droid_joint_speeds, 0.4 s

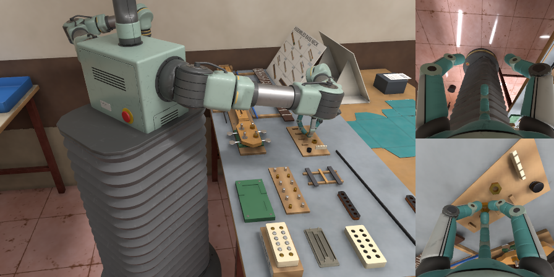R joints 75 48 -83 79 -130 100 25, 556 -353 34, 0 0 -100, -90 43 0, 14, tips 0 -14 146, 13 8 146, -13 7 146. L joints 87 74 -76 122 -127 123 -4, 380 372 188, 0 -1 -100, 98 -18 0, 80, tips 0 48 147, 42 -24 146, -41 -24 146. Torso joints 371. Base. Camera -516 -736 709, 64 54 -55, 64 -77 -2

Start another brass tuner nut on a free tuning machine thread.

[0.21, 0.05, -0.23, 0.52, 0.09, 0.00, -1.09, 1.00, 0.000, 0.000, 0.000, 0.000, 0.000, 0.000, 0.000, 0.000, 0.000, 0.00, 0.00, 0.00, 0.00, 0.00, 0.00, 0.00, 0.44, 0.000, 0.000, 0.000, 0.000, 0.000, 0.000, 0.000, 0.000, 0.000, 0.000, 0.000, 0.000, 0.000]
